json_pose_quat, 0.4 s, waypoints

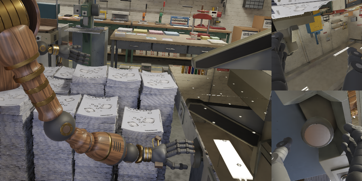R 649 -500 799, 71 -70 0, -23 -23 95, 106, tips 0 -62 145, 23 62 147, 0 61 147, -23 62 147. L 686 303 1068, 97 -22 -14, 25 93 28, 126, tips 0 76 145, 23 -74 147, 0 -74 147, -23 -74 147. Camera -200 -1005 1396, 68 66 -32, 71 -70 8
{"right": {"position": [0.649, -0.500, 0.799], "rotation": [0.598, 0.689, 0.162, 0.375], "gripper": 0.106, "thumb": [0.000, -0.062, 0.145], "index": [0.023, 0.062, 0.147], "middle": [0.000, 0.061, 0.147], "ring": [-0.023, 0.062, 0.147]}, "left": {"position": [0.686, 0.303, 1.068], "rotation": [0.654, 0.189, 0.732, 0.020], "gripper": 0.126, "thumb": [0.000, 0.076, 0.145], "index": [0.023, -0.074, 0.147], "middle": [0.000, -0.074, 0.147], "ring": [-0.023, -0.074, 0.147]}}

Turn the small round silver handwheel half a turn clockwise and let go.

{"right": {"position": [0.612, -0.464, 0.799], "rotation": [0.599, 0.688, 0.162, 0.376], "gripper": 0.108, "thumb": [0.000, -0.063, 0.145], "middle": [0.000, 0.062, 0.147]}}
